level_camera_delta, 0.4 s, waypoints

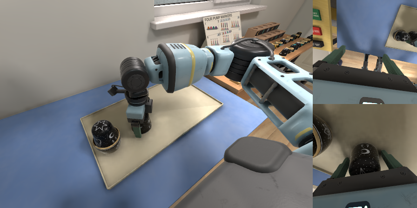R -58 378 277, 0 100 0, 10 0 100, 93. L -327 73 9, 0 100 0, 83 0 56, 110. Base. Head -34 45. Camera 398, 0 71 71, 100 0 0

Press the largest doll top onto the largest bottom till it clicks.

R500500500500500500473
